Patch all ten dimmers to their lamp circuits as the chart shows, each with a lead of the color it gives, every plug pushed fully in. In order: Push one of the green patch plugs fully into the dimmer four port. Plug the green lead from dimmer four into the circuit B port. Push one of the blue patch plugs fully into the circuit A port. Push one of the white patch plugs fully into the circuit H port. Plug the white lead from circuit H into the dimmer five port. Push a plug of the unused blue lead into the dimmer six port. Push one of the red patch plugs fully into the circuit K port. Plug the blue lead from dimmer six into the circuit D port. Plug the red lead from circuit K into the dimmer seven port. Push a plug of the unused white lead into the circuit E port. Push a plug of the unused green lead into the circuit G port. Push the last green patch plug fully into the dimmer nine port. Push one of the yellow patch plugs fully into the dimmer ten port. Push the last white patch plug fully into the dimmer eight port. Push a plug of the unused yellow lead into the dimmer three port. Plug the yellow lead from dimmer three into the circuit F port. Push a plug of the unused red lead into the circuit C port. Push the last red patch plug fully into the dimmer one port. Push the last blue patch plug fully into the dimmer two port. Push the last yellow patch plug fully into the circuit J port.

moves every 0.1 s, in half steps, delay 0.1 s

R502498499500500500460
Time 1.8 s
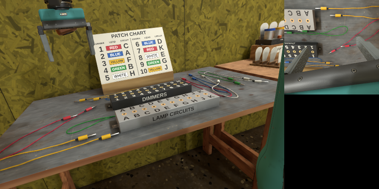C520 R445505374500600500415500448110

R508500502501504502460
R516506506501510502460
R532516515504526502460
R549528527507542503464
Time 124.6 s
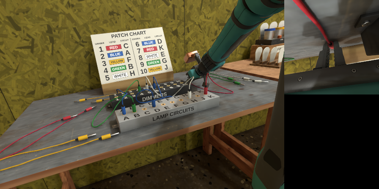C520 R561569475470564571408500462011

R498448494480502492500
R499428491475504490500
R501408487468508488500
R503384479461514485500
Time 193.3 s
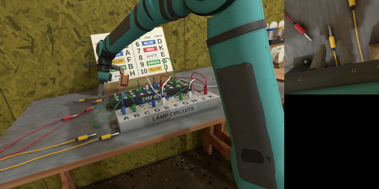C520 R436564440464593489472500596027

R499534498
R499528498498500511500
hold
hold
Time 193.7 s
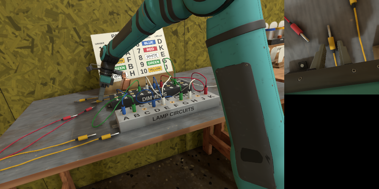C520 R436568440463592488473502596027

hold
hold
hold
R498498497502500513500
R501486497503498505500
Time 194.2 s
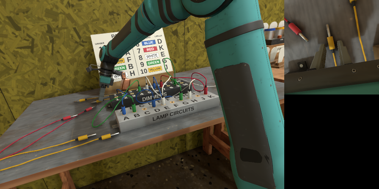C520 R436568440464593488473502596027

R499480496503490508500
R499476496500480514500
R498484497497476517500
R496492498496478515500
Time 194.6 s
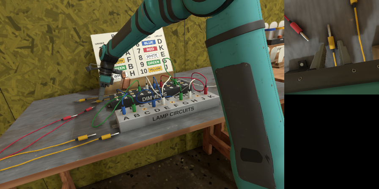C520 R436567440463592487470501595027

R496496498498486511500
R499496498499492506500
hold
hold
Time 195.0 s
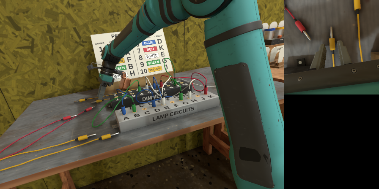C520 R436566440459589482460500592027

hold
hold
R499500498
R499506498
R499514498
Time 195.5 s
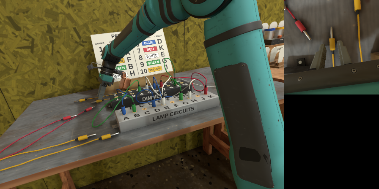C520 R435566440459589482460500592027

R502520499
R502520499
R502516499
hold
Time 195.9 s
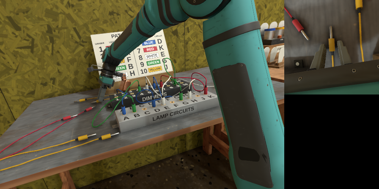C520 R435569440459589482460500592027

R502502499
hold
hold
R502498499500500500472
hold
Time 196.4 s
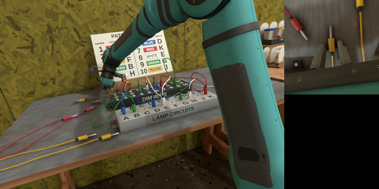C520 R435570440459589482460500592027

hold
hold
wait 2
R502486499504500495500
R502470499505498489500
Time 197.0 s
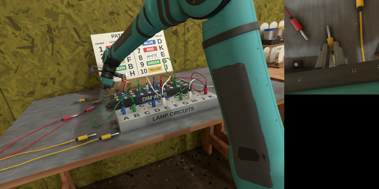C520 R435570440459589482460500592012

R506438498511492481500
R512410499515480471500
R518382502521464467500
R527368504523448466500
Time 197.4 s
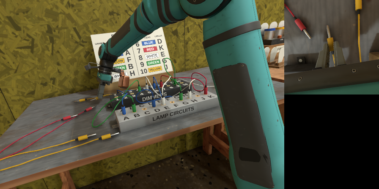C520 R436563440467593484456500590012

R533362507524434467500
R538364506526426471500
R546372508527420475500
R554384510529418478500
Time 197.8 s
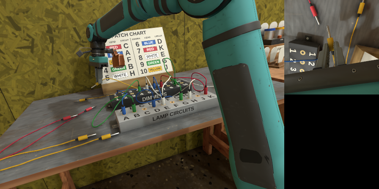C520 R440543441488599490431499572012

R565402512531418482500
R576420514531420485500
R591446519531422489500
R605466521532424493500
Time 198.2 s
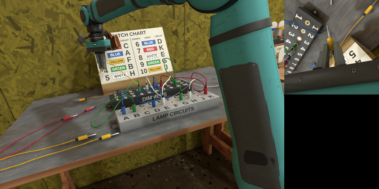C520 R449527443500600504406499535012

R617484525534422497500
R627492529536422500500
R631494531535420503500
R632496530534420508500
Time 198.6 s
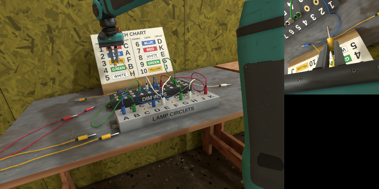C520 R466523447498598521400499493012

R631498531534420511500
R631498531532420515500
R628498530530422516500
R625496530527424518500
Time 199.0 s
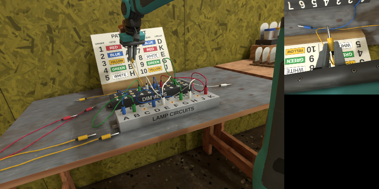C520 R486523452480592533413499451012

R621496528524426522500
R619496527523426523500
R619498524519424526500
R621496520517422529500
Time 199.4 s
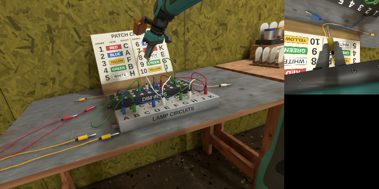C520 R505523456457584532440499420012

R624496514514420532500
R626494503510418534500
R620496485506418534500
R611500465502418532500
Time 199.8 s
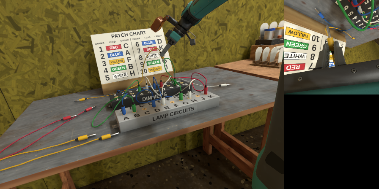C520 R524523459434573515477500403012

R596516453498420530500
R577534449496422527500
R556562458492422524500
R535590470490424521500
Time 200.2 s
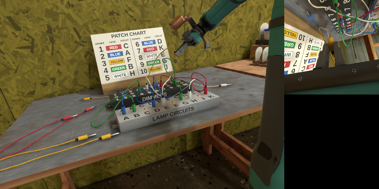C520 R541525454422561485520501402012

R520604480488434518500
R510602486487450516500
R502582489489468512500
R500556493492482510500
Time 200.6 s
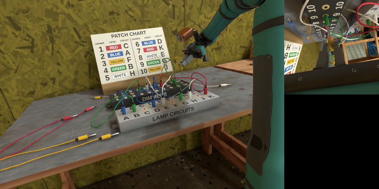C520 R546539451426551455553501415012

R498532494
R499514496
hold
hold
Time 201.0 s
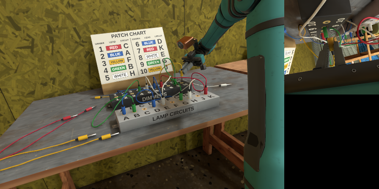C520 R546547450428546448559500419012

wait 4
R498498497
hold
hold
R498498497
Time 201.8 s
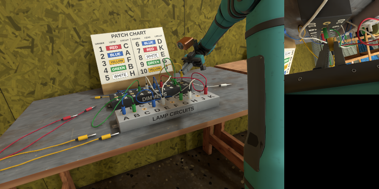C520 R546547450428546447559500419012

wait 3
R499498498498500501500
R499502498
R499508498
R499510498
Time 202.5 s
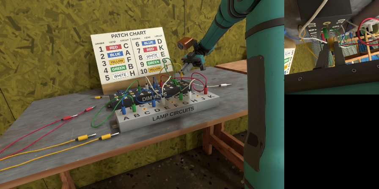C520 R546547450428545447559500419012

R501512497
R501512497
R499512496
R498512497
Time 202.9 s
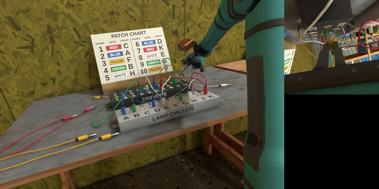C520 R546550450428545447559500419012

R498510497
R499512498
R499512498
R499514498
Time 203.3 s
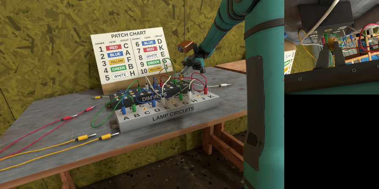C520 R546551450428545447559500419012

R499514498
R499514498
R498514497
R498516497
